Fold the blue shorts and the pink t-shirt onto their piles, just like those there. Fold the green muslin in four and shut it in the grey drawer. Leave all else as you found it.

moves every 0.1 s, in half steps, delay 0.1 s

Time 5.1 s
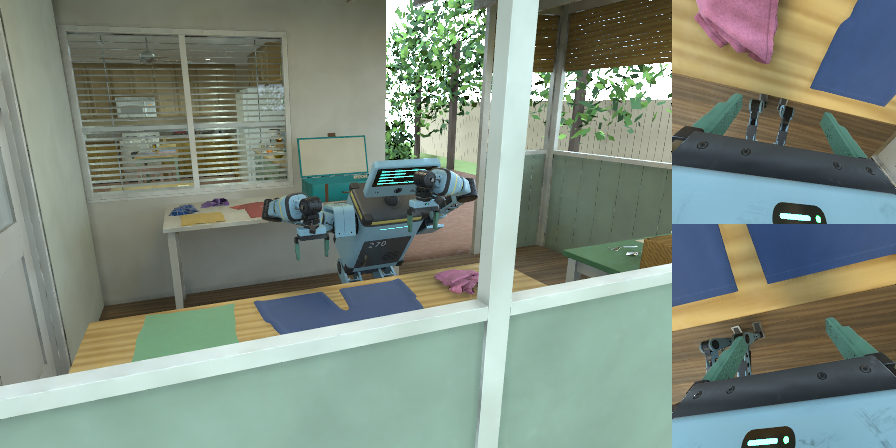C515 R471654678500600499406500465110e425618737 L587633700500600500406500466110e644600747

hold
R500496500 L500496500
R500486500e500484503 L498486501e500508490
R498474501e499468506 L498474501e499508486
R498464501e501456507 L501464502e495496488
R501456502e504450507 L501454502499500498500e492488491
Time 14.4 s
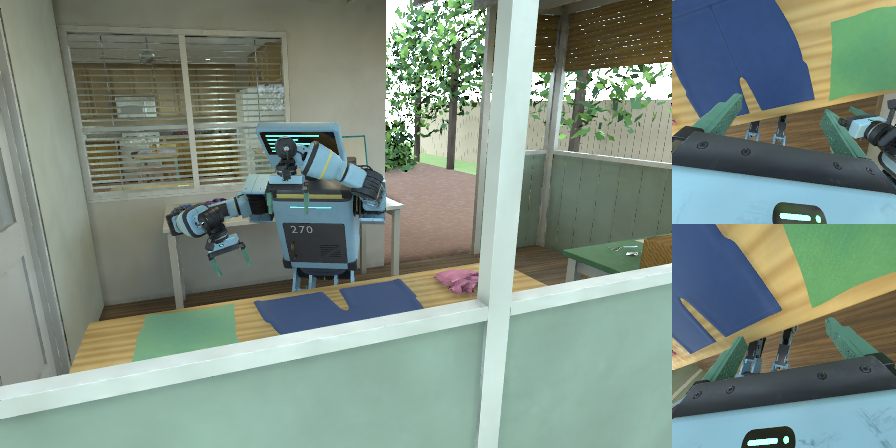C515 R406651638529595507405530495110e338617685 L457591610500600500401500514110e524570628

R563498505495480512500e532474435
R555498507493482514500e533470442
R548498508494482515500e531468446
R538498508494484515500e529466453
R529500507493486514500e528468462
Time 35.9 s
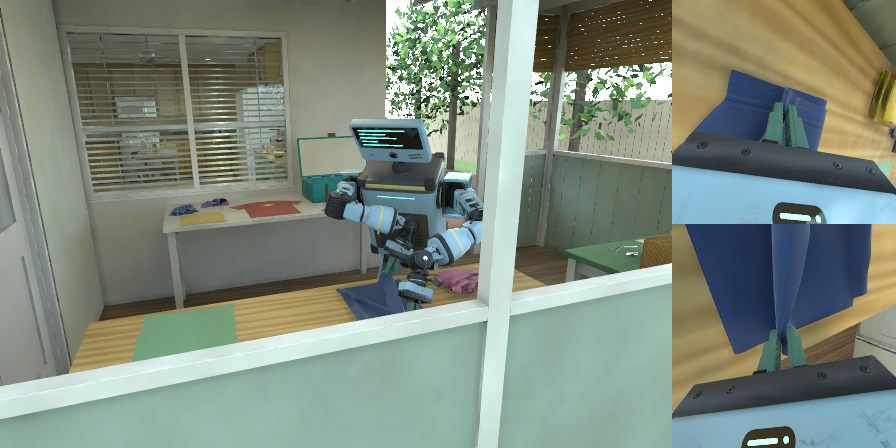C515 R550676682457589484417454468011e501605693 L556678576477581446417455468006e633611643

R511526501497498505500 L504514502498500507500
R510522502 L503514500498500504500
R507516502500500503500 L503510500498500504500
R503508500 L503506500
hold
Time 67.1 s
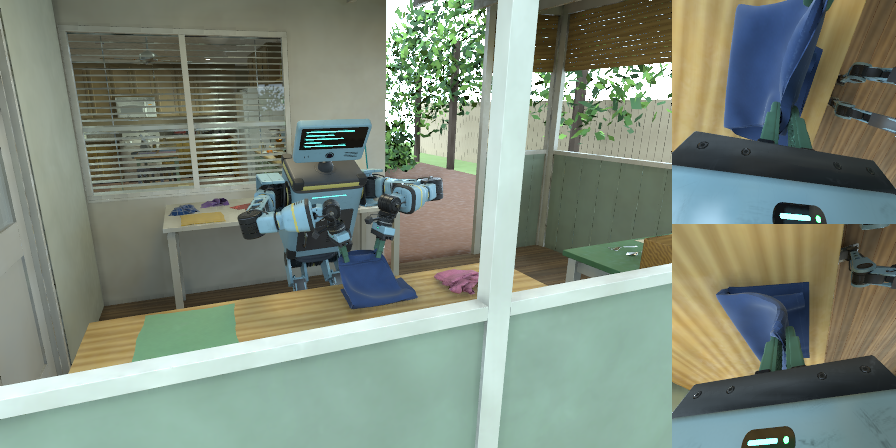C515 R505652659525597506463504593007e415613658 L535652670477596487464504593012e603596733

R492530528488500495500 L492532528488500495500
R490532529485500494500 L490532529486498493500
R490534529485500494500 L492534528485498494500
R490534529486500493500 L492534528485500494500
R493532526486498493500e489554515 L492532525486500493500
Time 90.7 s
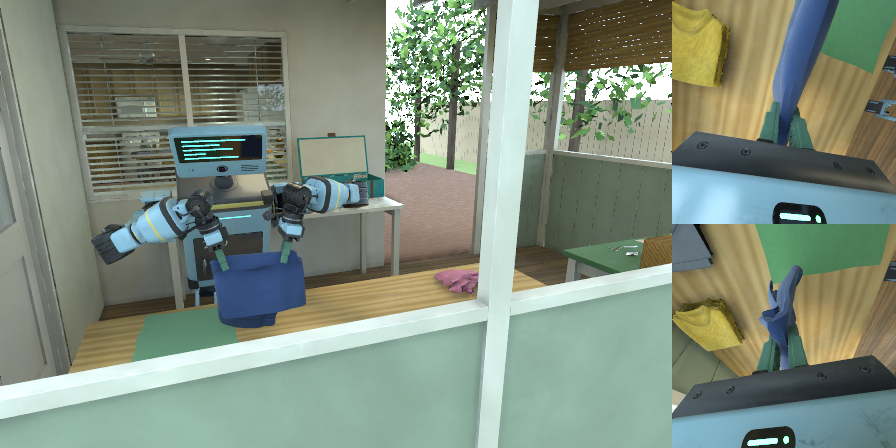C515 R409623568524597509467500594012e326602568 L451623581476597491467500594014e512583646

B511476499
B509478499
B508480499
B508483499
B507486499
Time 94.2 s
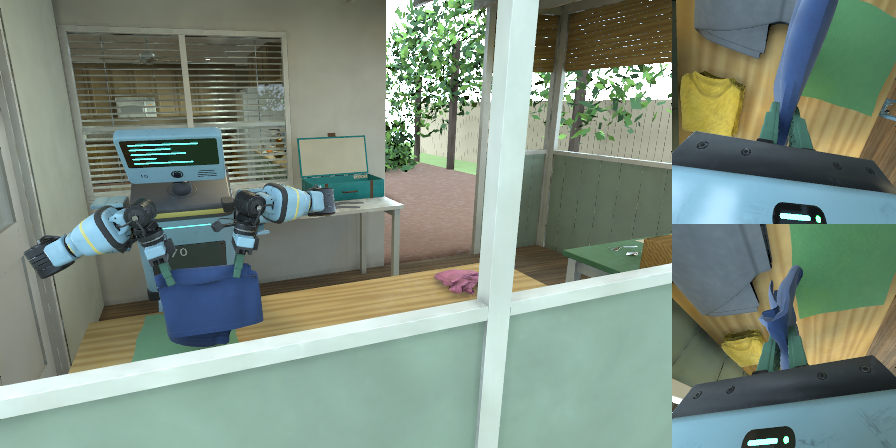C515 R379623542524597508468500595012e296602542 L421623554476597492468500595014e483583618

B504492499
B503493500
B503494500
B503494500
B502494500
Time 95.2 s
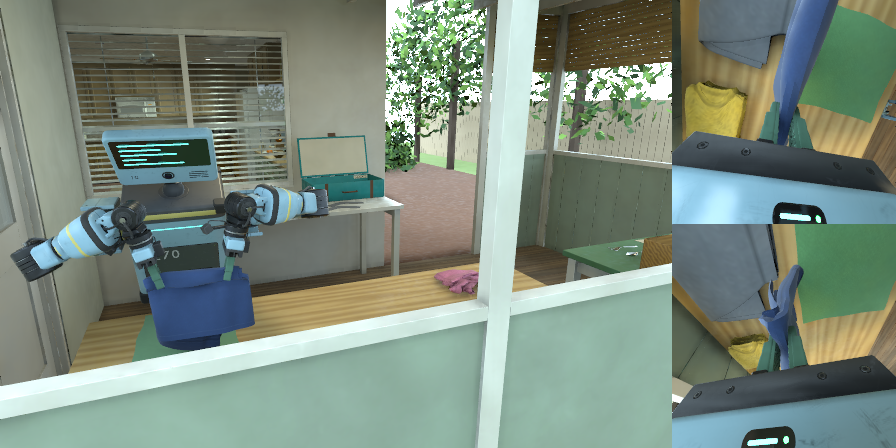C515 R374624537524597508468500595012e291602538 L416623550476597492468500595014e479583614

hold
hold
hold
hold
hold
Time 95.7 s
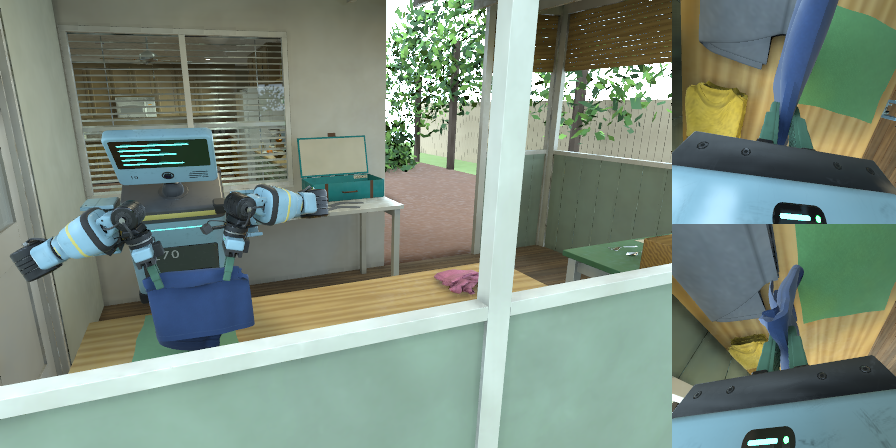C515 R374623537524597508468500595012e291602538 L416623550476597492468500595014e478583614

L500500500
hold
hold
hold
hold
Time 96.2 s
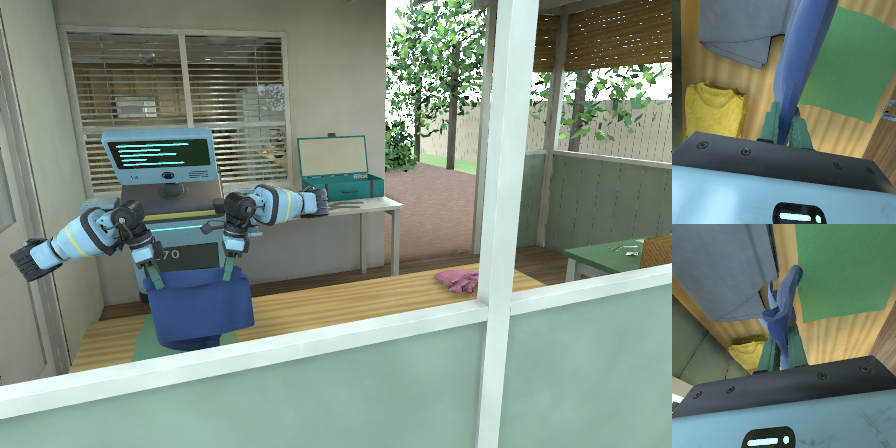C515 R374623537524597508468500595012e291602538 L416624550476597492468500595014e478583614

hold
hold
hold
hold
hold
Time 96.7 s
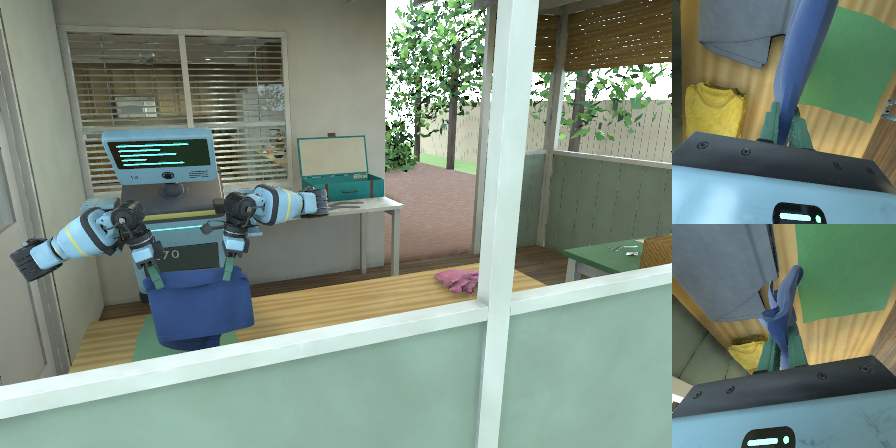C515 R374623537524597508468500595012e291602538 L416624550476597492468500595014e478583614

hold
hold
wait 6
R487500497e480490501 L487500497
R475502495e470482501 L475502495
R464502491e458488503 L465502492
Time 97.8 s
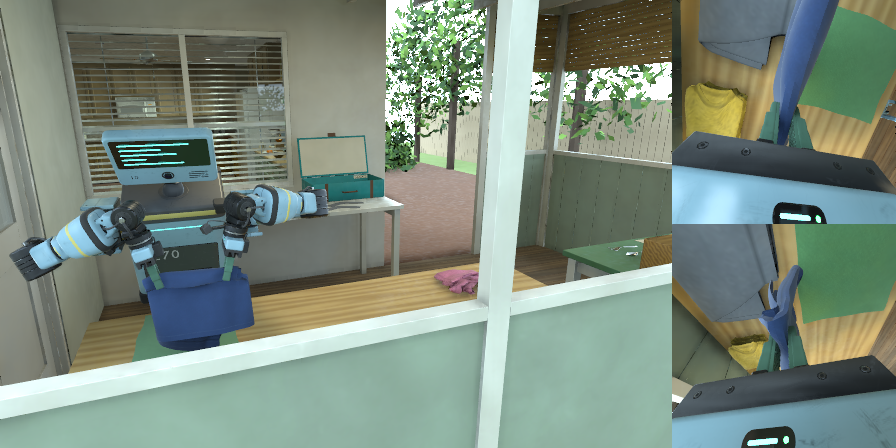C515 R372624537524597508468500595012e287601538 L415624549475597492468500595014e477583612

R456502490 L458502490
R451502488 L451502488
R447504486 L447504486
R442504486 L445504486
R440504487 L443504487e462490466
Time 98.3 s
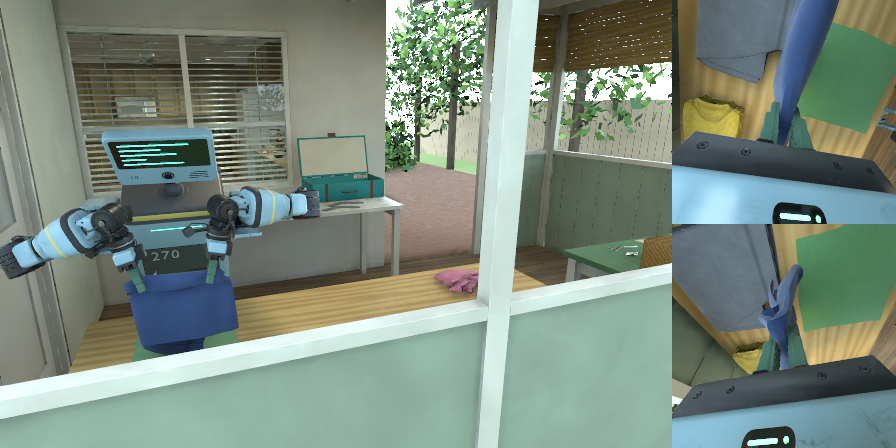C515 R359625534524597508468500595012e274602539 L402625546476597492468500595014e469582603

R442504486 L442504486e461488468
R443504484500502500500 L445504486
R447504486 L449504488
R450508489 L453508490500502500500
R458506490 L460506489
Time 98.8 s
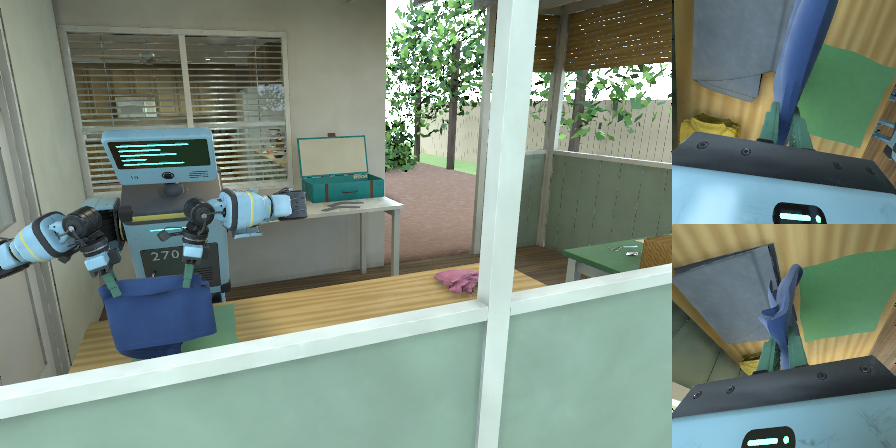C515 R344626530525597508469500595012e261604544 L386626542476597492468500595014e459581595

R465506492 L467506491
R475506495 L478508495
R485506494 L486508496
R495510491 L496510493
R503512487 L504512489
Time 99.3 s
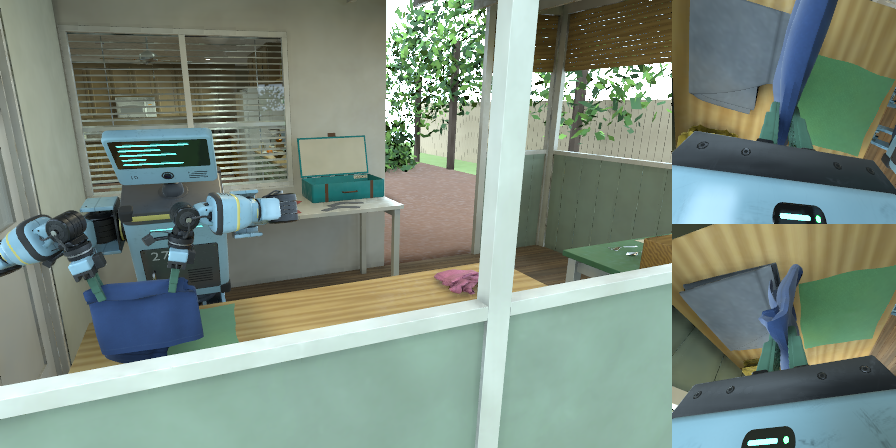C515 R336628528525597508469500595012e256606546 L379629540476597492469500595014e454582591

R508516481 L510516481e497504497
R511518473 L514518473
R513520466 L515520467
R514522463 L515522465
R514522463 L516522463
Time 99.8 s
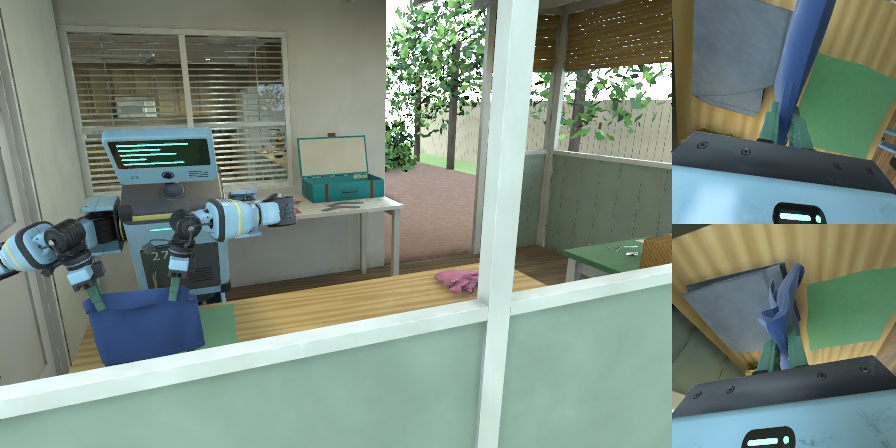C515 R339634521524597508469500595012e260608544 L382634533476597492469500595014e453585589

R513522466 L516522466
R513522469 L515522467
R513522469 L513524469
R513522469 L514526470
R512524470497500500500 L514524470496500501500e492508494
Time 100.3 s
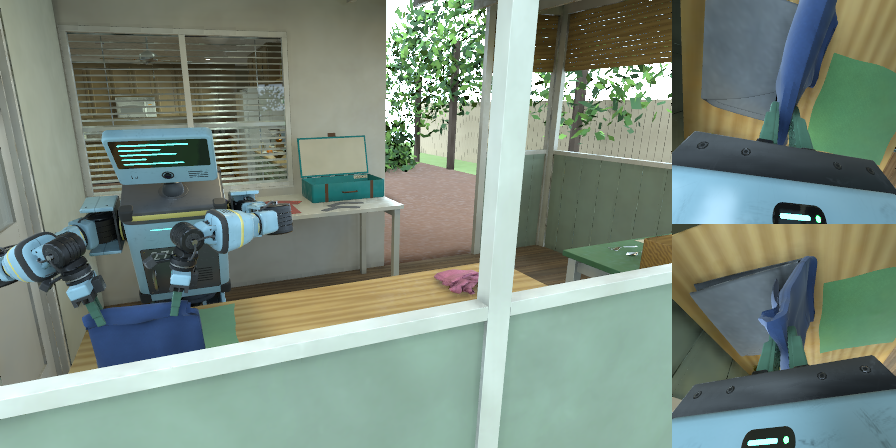C515 R343640512524597508469500595012e266610542 L386640524476597492469500595014e450590587

R513526469496500498500 L513526469
R512528467 L513526469496500501500
R510530468496500498500 L513530469496500501500
R512526467 L515526467496498501500
R513526469496500498500 L516526469496500501500
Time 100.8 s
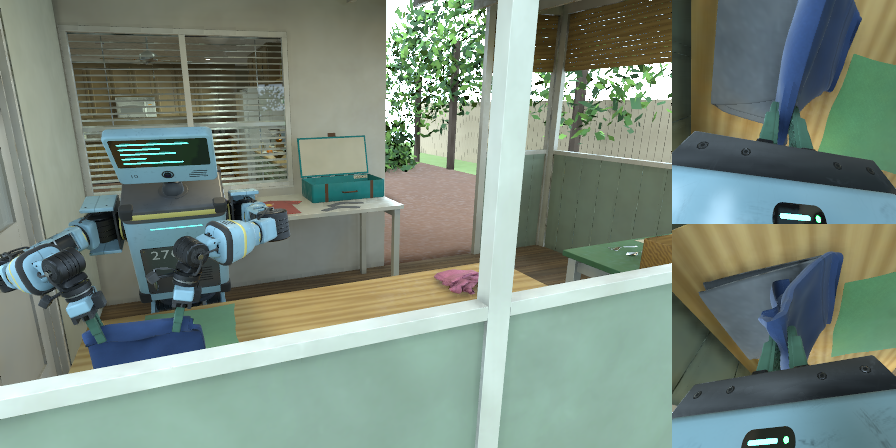C515 R346648503525597506469503595012e271613541 L389648515474596489469503595014e447595585

R513528469494500499500 L514528470494500502500
R513530469494500499500 L515530467493500501500
R513530466495500497500 L516530466494500499500
R513532466495502497500 L515530465493500501500
R513534466493502498500 L515532465491500502500
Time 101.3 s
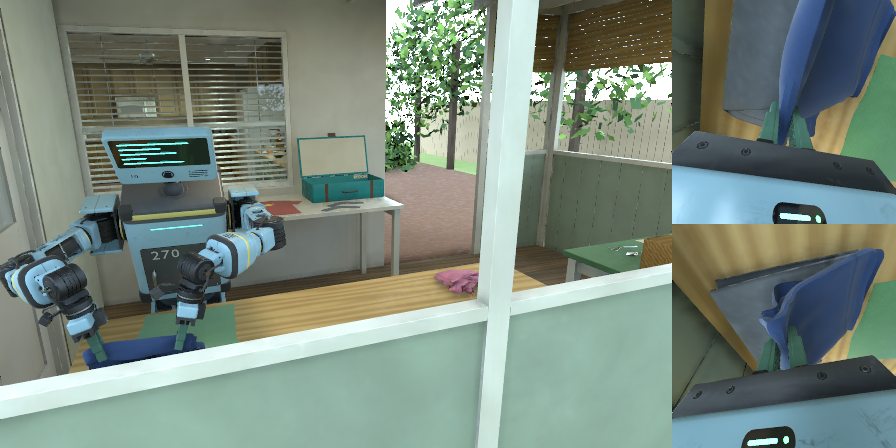C515 R350656494527596502469507595012e277616540 L393656506473595485469507595014e444602583

R512534467493500498500 L516532466493500501500
R512532467493500498500 L515532467493500501500
R512530470493500498500 L514530470491498502500
R510528474493500498500 L513528474491498502500
R508526475493500498500 L511524476493500501500
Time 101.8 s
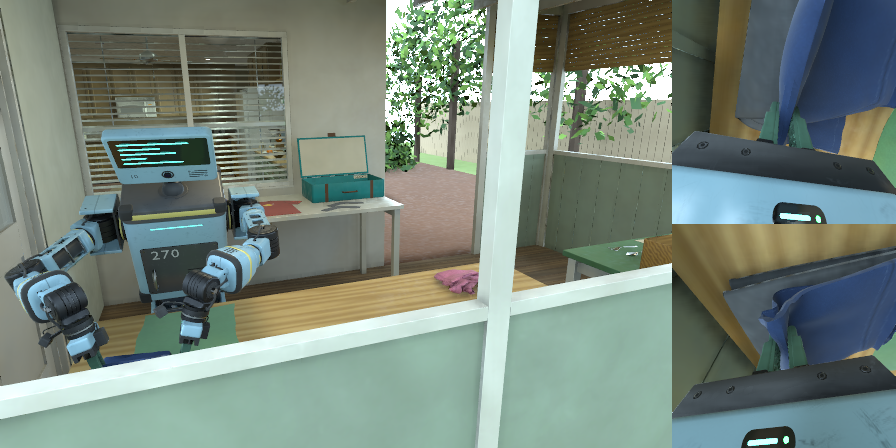C515 R354665485528596497469512594012e283619540 L397665498472593478469512594014e440608582

R506526479493500498500 L511524478493500501500
R508526481492502496500 L510524481492500499500
R506524482492500496500 L509522482492500499500e499510498
R504520483493500498500 L509520482492500499500e497508500
R506518485493500498500 L509518485493500501500e497510500
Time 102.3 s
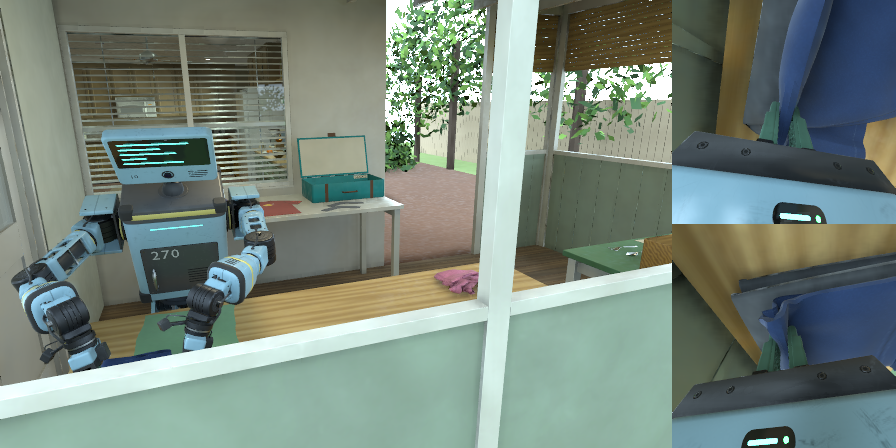C515 R356672480530595491469519593012e286623540 L399672493471592473470519593014e437612581

R504512486 L508512488493500501500
R501514492497500500500 L505512491
R501508494497502500500 L505506493497500500500
hold
hold
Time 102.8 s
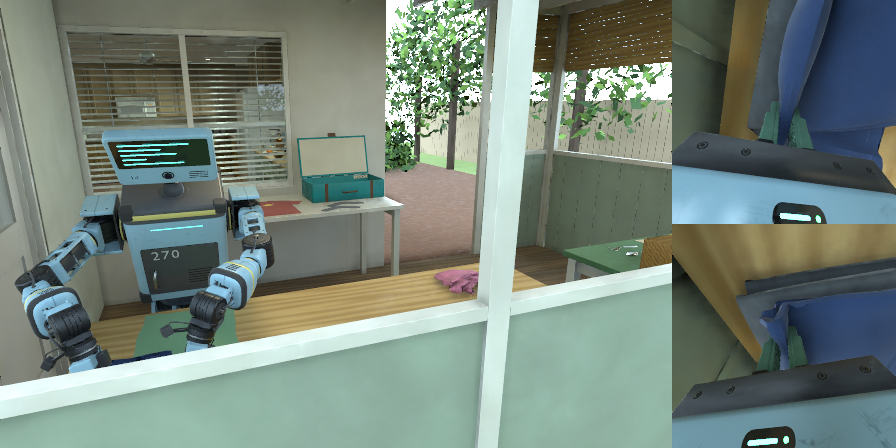C515 R357675478531594487470522593012e287624541 L399675490471591469470522593014e436614581

R499502496497500500510 L503500495496498498508
R501498494493500498512 L505496493493498498510
R501494494489500496500 L505492491489500496500
R502490493488500495512 L501488492486500496512
R504488492488500495500 L501484492486500496500
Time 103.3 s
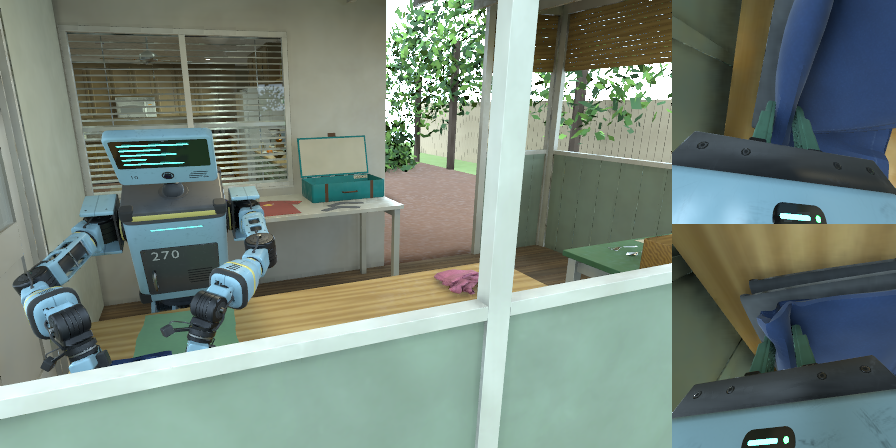C515 R357674476533593482470529591030e284625541 L400674489473589464470528591031e439613582

R505488491486500496512e484494500 L504486492486500496512
R505488491486500496500 L502488490487500497500
R504488492489500496512 L501488492487500497511
R502490490492500496500 L502490490489500496500
R504494489492500496500 L502494490493500498500
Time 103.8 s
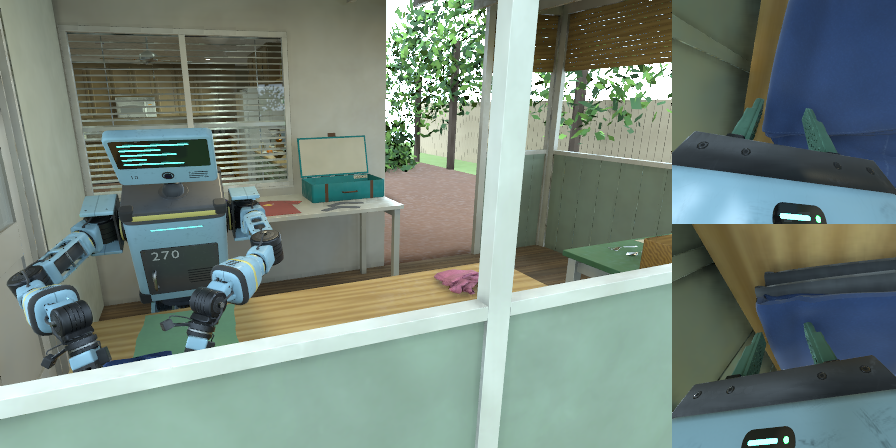C515 R358671474537588471472540587060e281624541 L401670487476585453471540587060e443611583

R504498489493500498500 L502498490494500499500
R504500489 L504500489496500498500
R506500485497500500500 L504500486
R506498485496500498500 L504498483497500500500
R504500483 L507500484497500500500
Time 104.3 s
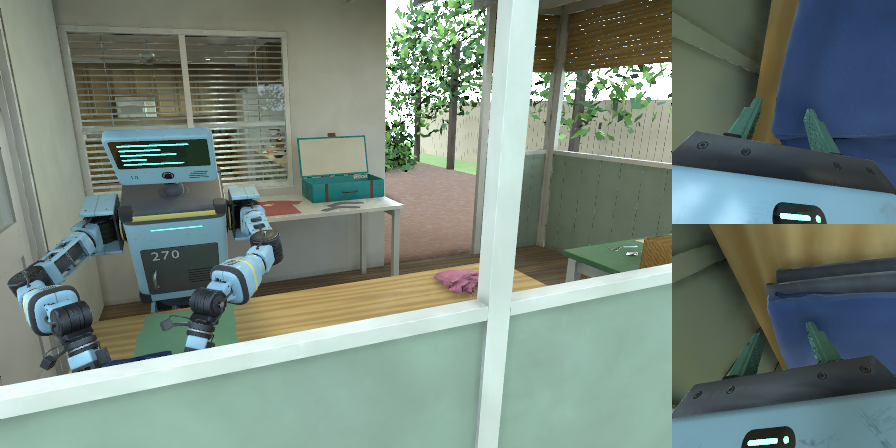C515 R359670470538586467472545585060e282624541 L402670483477583449472544585060e441612582

R507500484497500500500 L507500484497500500500
R507500484 L504500483497500500500
R506500482 L506500482
R506498485497500500500 L506500485499500498500
R504498486 L503500487
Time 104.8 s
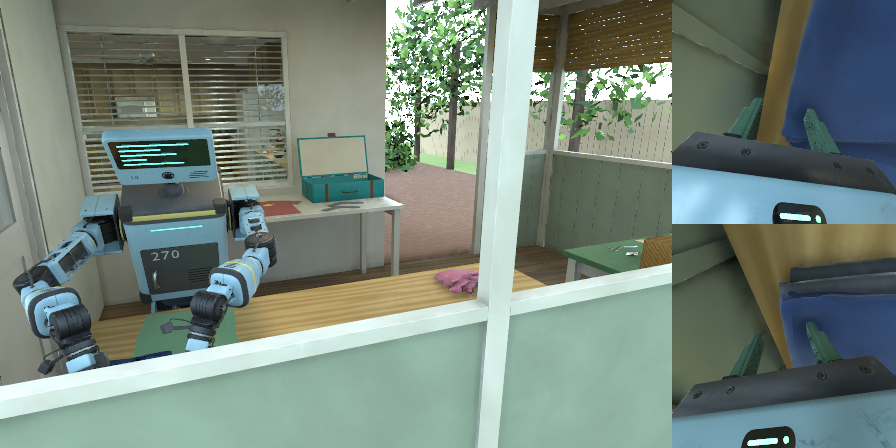C515 R361670466538586466472546584060e287624540 L404670479478582448472546584060e436613581

R502500490 L502500490
R503498495 L502498493
R500492497 L503492497
R499484498502500499500 L502484499
R500474500503500500500 L500474500503500500500
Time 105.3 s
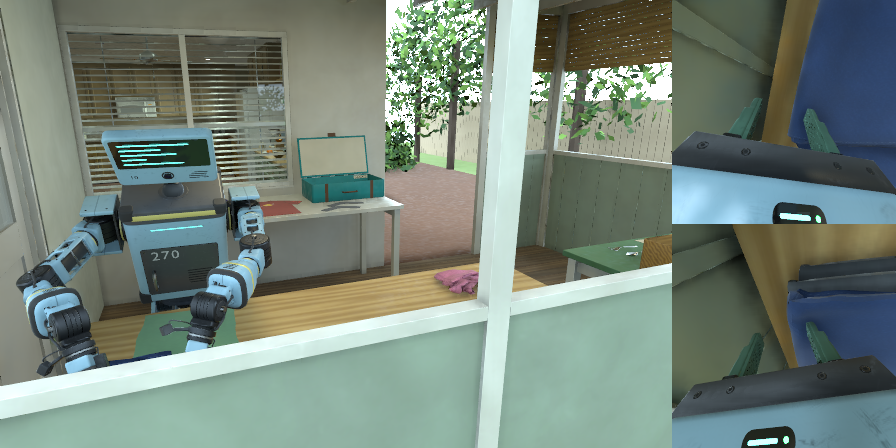C515 R361669464538585465472547584060e288623540 L404669477478582447472546584060e434613580

R500466500504500502500 L500464500504500502500
R500462503504500502500 L498460501504500502500
R498464504505500503500 L498464504506500501500
R495464509507500502500 L496462511507500502500e506470501
R491462520507500502500 L492462522507500502500
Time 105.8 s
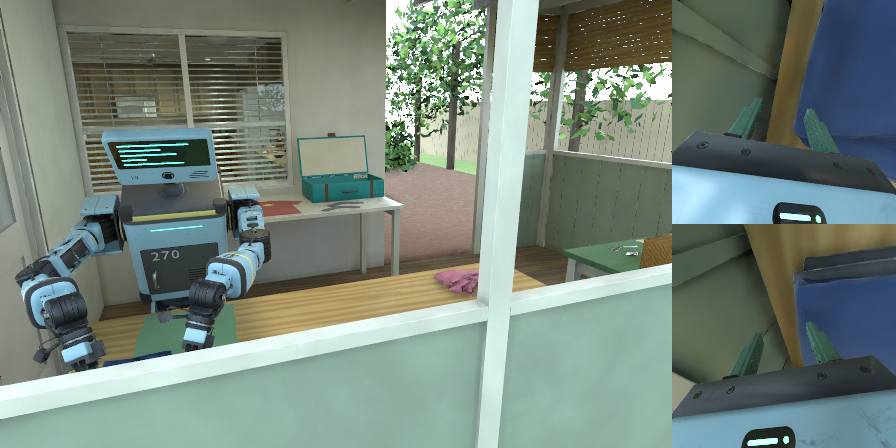C515 R361659465537587469472543586060e289618539 L404659477477584451472543586060e434607580

R484460537508500504500e467478498 L486460537507500502500
R482460551508500504500e457480501 L479460551508500504500
R477460560510500502500e451486504 L477460560509500505500
R474460566510500502500e453490505 L475460564511500504500
R472464564510500502500e454488507 L475464564510500502500
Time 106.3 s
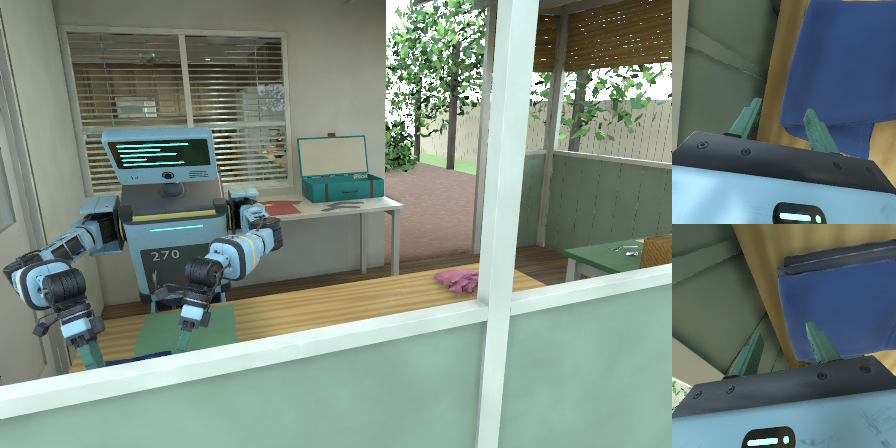C515 R356648477535590476471535589060e278613540 L399648490474587457470535589060e447598584

R476466559510500502500 L477464560507502502500
R479474551508500504500 L479474551507502502500
R486482537507500502500 L485480535507500502500
R492490519 L492490519
L498498507
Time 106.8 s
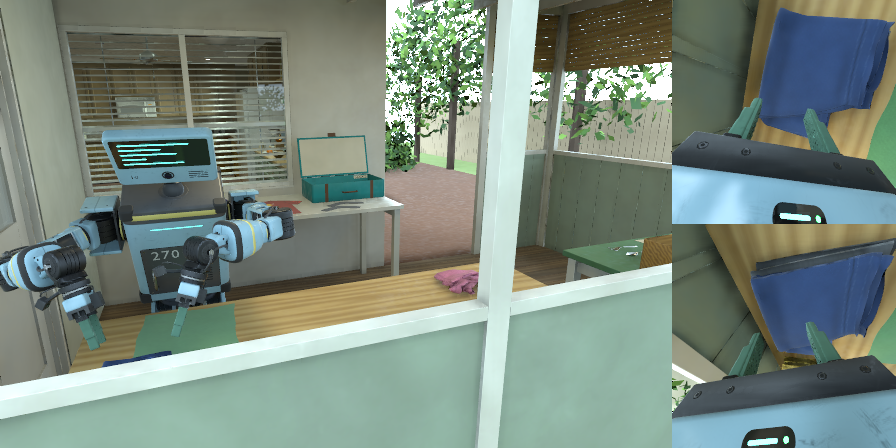C515 R351641491533592481471529591060e270611541 L394640503473589463470529591060e453592588

hold
hold
R501500502
B500501500
B500502500
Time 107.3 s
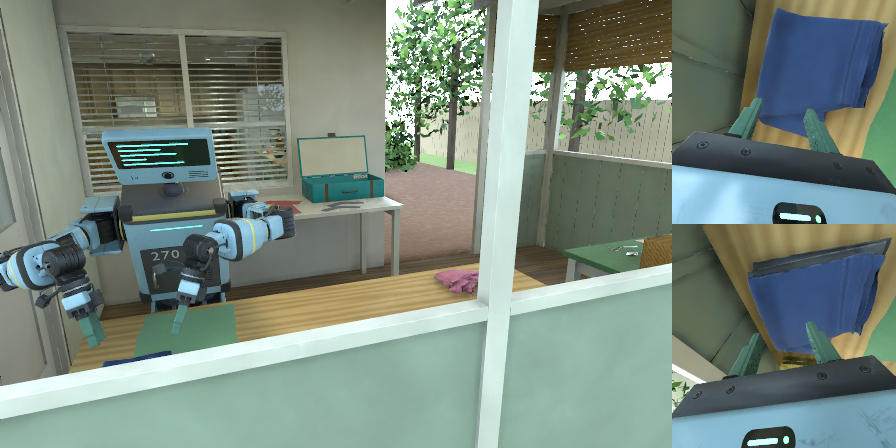C515 R351640491533593482471528591060e271611541 L394640504473589463470529591060e453592588

L500500500 B499504501
B499505501
B499506501
B499508501
B499510501
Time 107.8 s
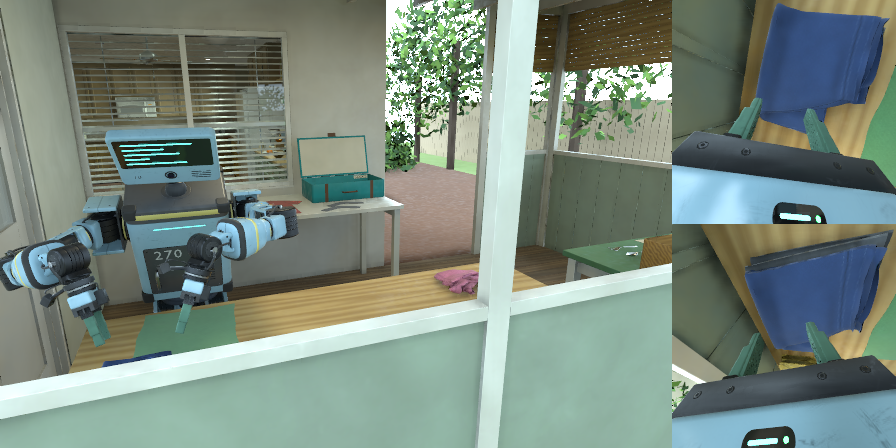C515 R354641492533593482470528591060e274611542 L397640505473589463470529591060e456592590

B498511502
B498513502
B498514502
B498515502
B497517503
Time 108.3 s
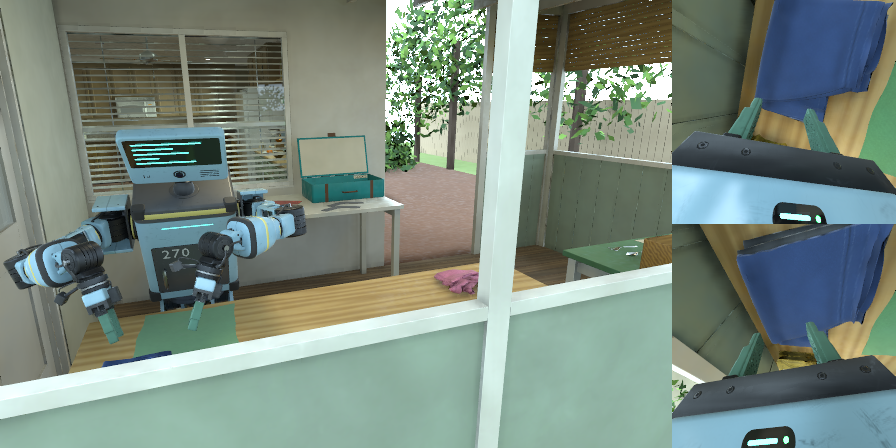C515 R362641496533593482470528591060e281611545 L405640509473589463469529591060e463592594

B497518503
B497519503
B497521503
B496522503
B496523503
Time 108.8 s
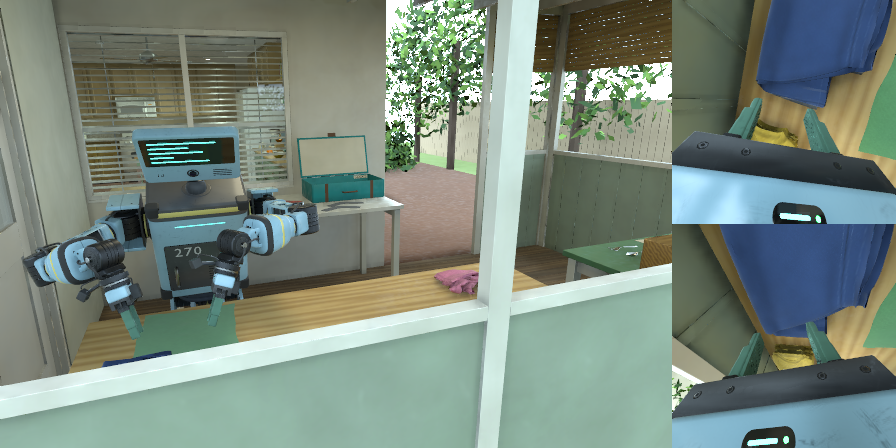C515 R374641501534593483469528591060e292611549 L416640515474589462468529590060e474592600

B496525503
B496526504
B496527504
B496528504
B496529504
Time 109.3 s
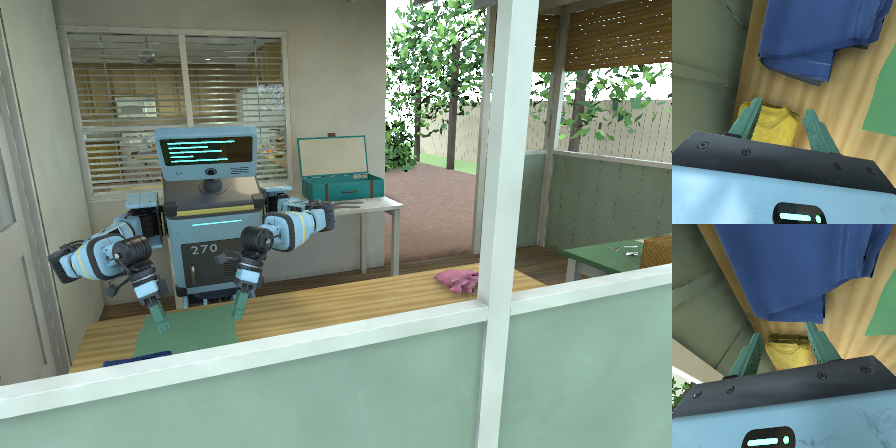C515 R389641508534593483467528590060e307611555 L432640522474589462467529590060e487592609

B495530505
B495531505
B495532504
B495533504
B495533505
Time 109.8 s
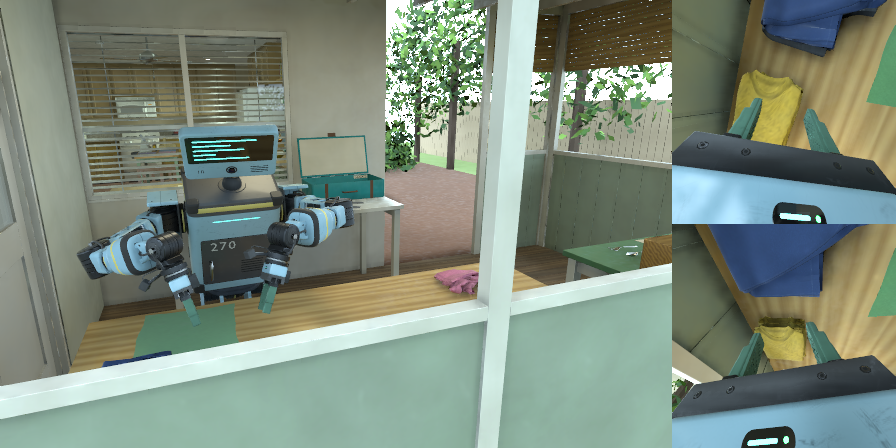C515 R407641517534593484466528590060e324611563 L450640532475589462465529589060e504592619

B494534506
B494535505
B494536505
B494537505
B494538506
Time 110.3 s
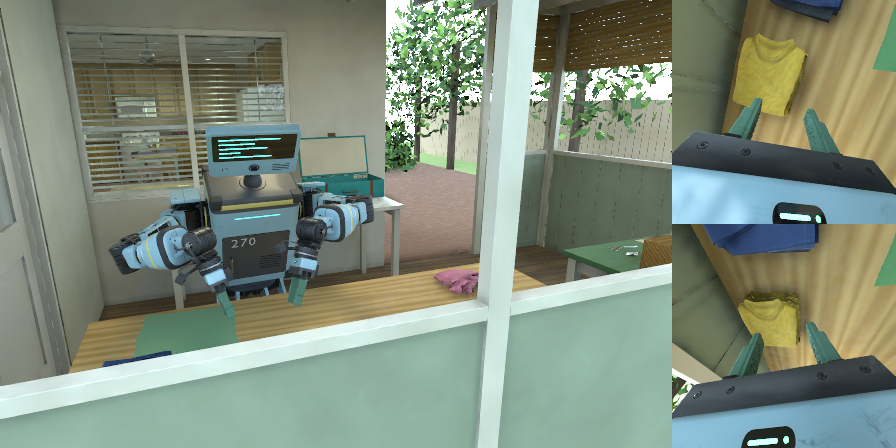C515 R428641528535593484464528589060e344611571 L470640543476589461463529589060e522592632

B494538506
B494538506
B494539505
B494539505
B494539506
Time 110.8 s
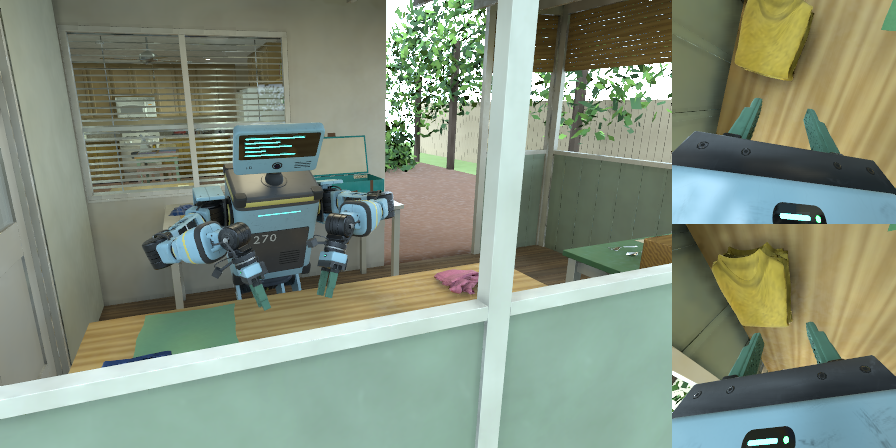C515 R450641539535593485462528588060e365611581 L491640556477589461461529588060e542592646

B494540506
B494540506
B493540506
B493541506
B494541506
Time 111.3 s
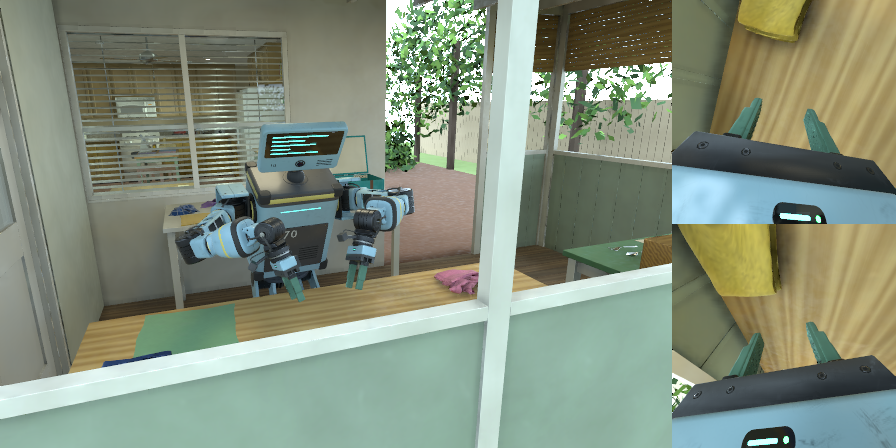C515 R473641552535593486460528587060e387611592 L514640570478589460459529587060e562592661

B494540506
B493540506
B493540506
B494540506
B494540506
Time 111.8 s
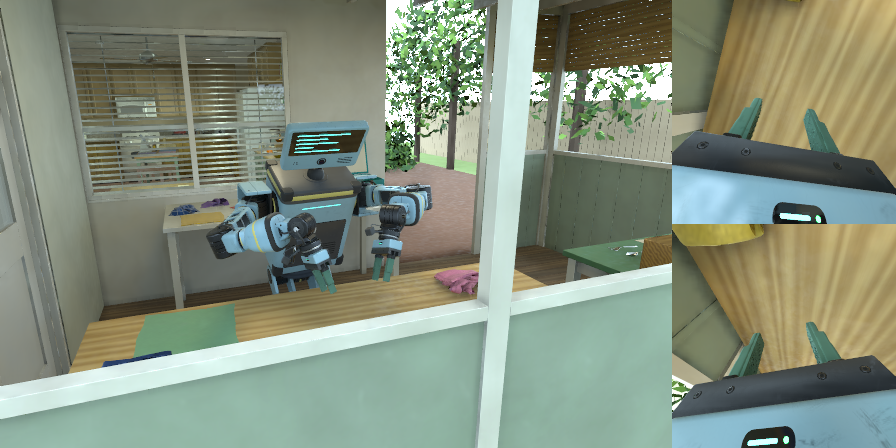C515 R495640566536593487458528586060e409611603 L536640584478589459457529586060e582592676

B494540506
B494539505
B494539505
B494539506
B494539506
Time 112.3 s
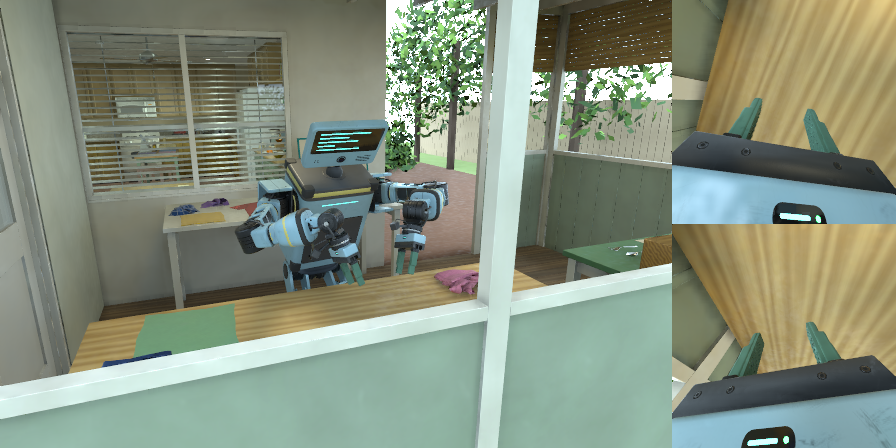C515 R517641579536593488456528585060e429611615 L557640599479589459456529585060e601592691

B494537505
B494537505
B494536506
B494536506
B494535505
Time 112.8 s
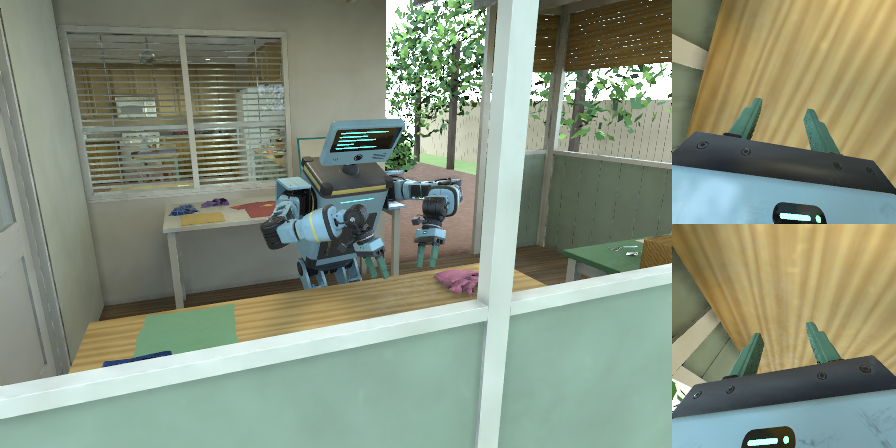C515 R537641592536593488454528584060e448611626 L577640613480589459454529584060e619592706

B495534505
B495533505
B495532505
B495532504
B495530504
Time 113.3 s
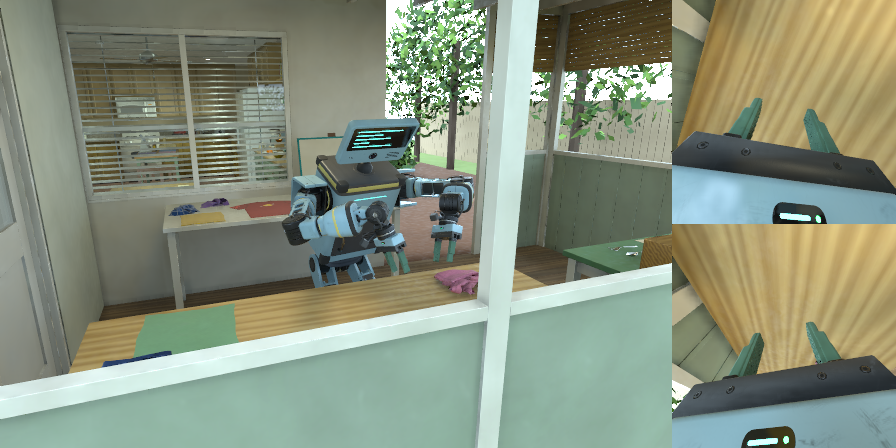C515 R554641604536593489453528583060e465611637 L594640625481589458452529583060e634592720

B495530504
B496528504
B496528504
B496526504
B496525504
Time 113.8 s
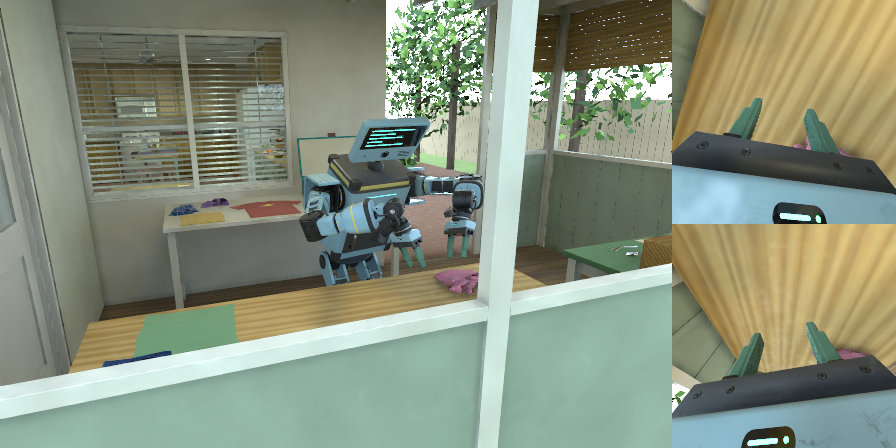C515 R569641615536593490451528583060e480611646 L608640636482589458451529582060e647592732

B496523504
B496522503
B497521503
B497520503
B497519503
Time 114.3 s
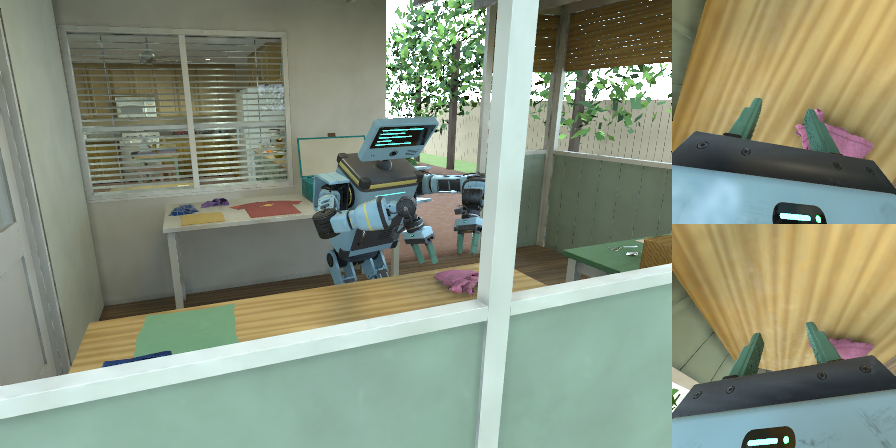C515 R581641623537593490450528582060e491611653 L620640645482589458450529582060e657592741

B497518502
B498516502
B498514502
B498513502
B498512502
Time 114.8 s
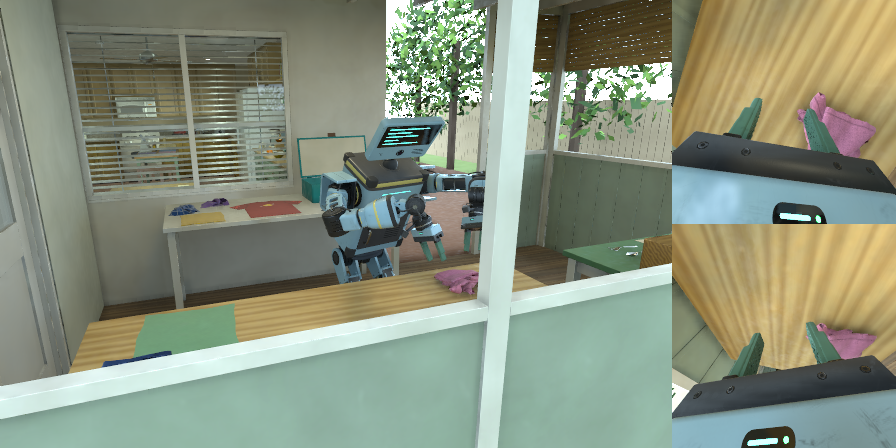C515 R589641629537593490450528582060e499611658 L627640652483589458449529581060e664592748

B498510502
B498509501
B499507501
B499506501
B500504501
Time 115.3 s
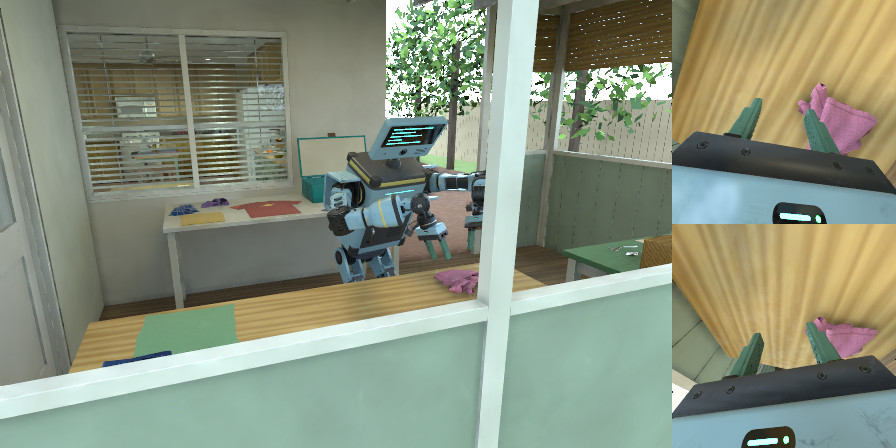C515 R593641633537593491449528581060e503611661 L632640655483589458449529581060e668592752

B500503500
hold
hold
R498504504499494498500 L498502507502500499500
R499506508496488495497 L499504514504498499500
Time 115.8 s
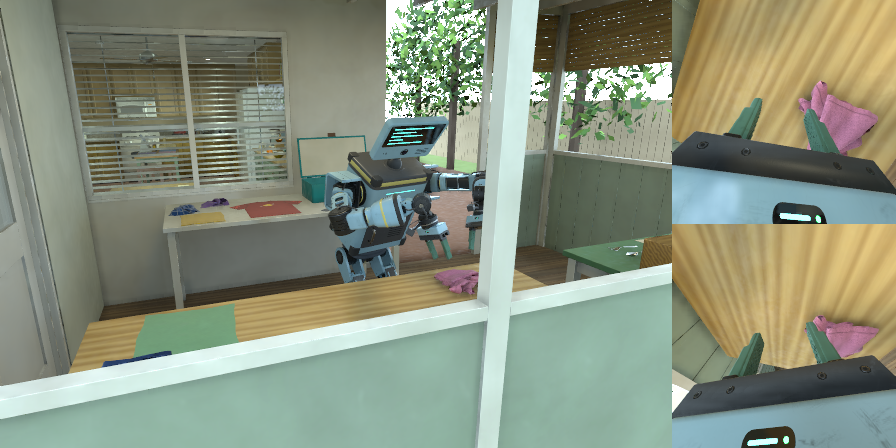C515 R594641633537592491448529580060e503611662 L632641656483589458449528581060e669592752

R499508511495484494500 L500504518504498499500
R497510513493480495497 L499504521504498499500
R496512514493478495500 L499504521504498499500
R497512515495476494500 L499506524506498498497
R497512518494472492500 L497506528506498498497
